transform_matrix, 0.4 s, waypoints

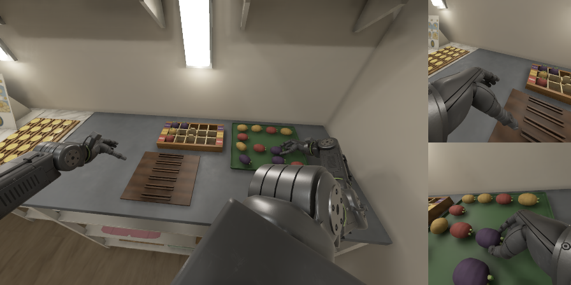R 145 -690 885, 62 44 -65, 47 -87 -14, 18, tips 13 18 104, 13 60 105, 6 36 57, -8 34 51, -17 34 47. L 614 -185 1032, -19 -58 -80, -97 22 7, 81, tips 13 10 103, 18 -89 104, 3 -90 105, -11 -90 102, -24 -88 86. Base. Head -54 45. Camera 100 -69 1472, 41 -57 -71, -81 -59 0
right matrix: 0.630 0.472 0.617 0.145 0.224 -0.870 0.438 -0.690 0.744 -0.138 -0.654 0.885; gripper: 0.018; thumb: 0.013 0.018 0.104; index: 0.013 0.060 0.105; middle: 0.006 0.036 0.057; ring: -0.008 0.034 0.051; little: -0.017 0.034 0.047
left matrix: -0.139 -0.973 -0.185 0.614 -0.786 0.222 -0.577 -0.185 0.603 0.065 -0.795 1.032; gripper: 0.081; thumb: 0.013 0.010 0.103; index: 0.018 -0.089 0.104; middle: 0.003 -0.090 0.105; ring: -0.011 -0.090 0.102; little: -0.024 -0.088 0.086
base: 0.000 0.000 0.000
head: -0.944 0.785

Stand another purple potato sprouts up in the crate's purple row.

right matrix: 0.631 0.465 0.621 0.153 0.219 -0.875 0.432 -0.684 0.744 -0.136 -0.654 0.925; gripper: 0.003; thumb: 0.015 0.036 0.099; index: 0.016 0.041 0.100; middle: 0.006 0.036 0.055; ring: -0.008 0.034 0.049; little: -0.018 0.034 0.044
left matrix: -0.139 -0.973 -0.185 0.615 -0.786 0.222 -0.577 -0.185 0.603 0.066 -0.795 1.032
